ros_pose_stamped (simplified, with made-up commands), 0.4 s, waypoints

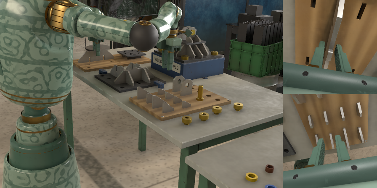R 448 -344 981, -1 -1 -100, 0 -100 1, 24. L 462 349 880, 0 0 -100, 0 -100 0, 23. Base. Camera -385 -1453 1376, 51 79 -35, 85 -53 2
right_pose: {position: {x: 0.4483, y: -0.3435, z: 0.9813}, orientation: {x: 1.000, y: -0.002, z: -0.003, w: 0.004}}
right_gripper: {position: 0.0241}
left_pose: {position: {x: 0.4621, y: 0.3490, z: 0.8795}, orientation: {x: 1.000, y: 0.001, z: 0.000, w: 0.000}}
left_gripper: {position: 0.0229}
base: {forward: 0.0000, left: 0.0000, turn_left: 0.000}

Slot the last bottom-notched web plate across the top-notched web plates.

right_pose: {position: {x: 0.4482, y: -0.3436, z: 0.9812}, orientation: {x: 1.000, y: -0.002, z: -0.003, w: 0.004}}
left_pose: {position: {x: 0.4616, y: 0.3494, z: 0.8800}, orientation: {x: 1.000, y: 0.001, z: 0.001, w: 0.001}}
left_gripper: {position: 0.0000}
base: {forward: 0.0000, left: 0.0001, turn_left: 0.000}
